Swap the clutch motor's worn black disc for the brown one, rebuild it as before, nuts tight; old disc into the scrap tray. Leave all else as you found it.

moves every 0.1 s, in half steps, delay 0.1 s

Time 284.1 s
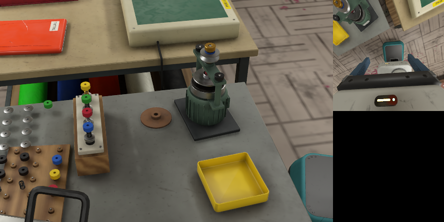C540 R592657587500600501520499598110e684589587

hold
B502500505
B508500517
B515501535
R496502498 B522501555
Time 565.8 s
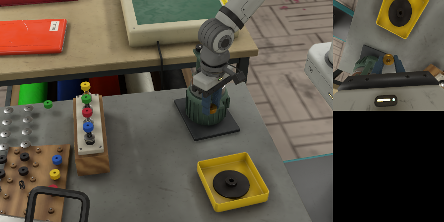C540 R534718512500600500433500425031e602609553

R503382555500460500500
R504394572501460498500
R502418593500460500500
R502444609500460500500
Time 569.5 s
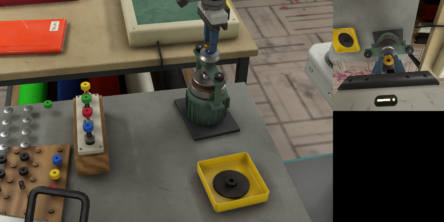C540 R535695550499600500482500598031e616597573

R500502500498620499500
R500502500498620499500
R500502500498620499500
R500502500498620499500
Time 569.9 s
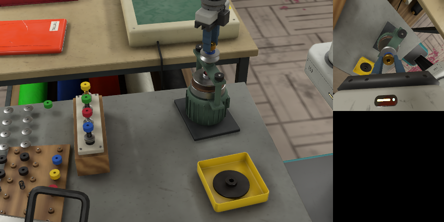C540 R535695550500600500564500577031e616597573

R500502500498620499500
R500502500498620499500
R500502500500620500500
R500502500500620500500
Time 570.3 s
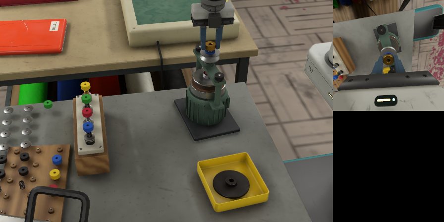C540 R535695550500600500600500500031e616597573

R502504501498612499510
R502504501500572500507
R500502500
R500498500500504500500
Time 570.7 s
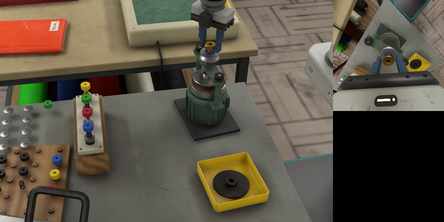C540 R535696550500600500580500440040e616597573

R500498500500492500500
R500500500500452500500
R500500500500408500500
R500500500500386500500
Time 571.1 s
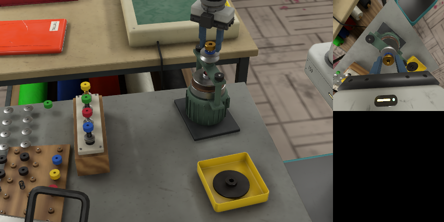C540 R535696550500600500592500460038e616597573

R500500500500380500500
R500500500500380500500
R500500500500382500500
R500498500500382500500
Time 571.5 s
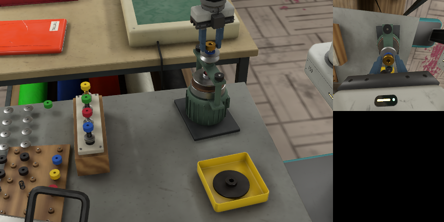C540 R535696550500600500590500544038e616597573

R500498500500380500500
R500500500500380500500
R500500500500382500500
R500500500500382500500
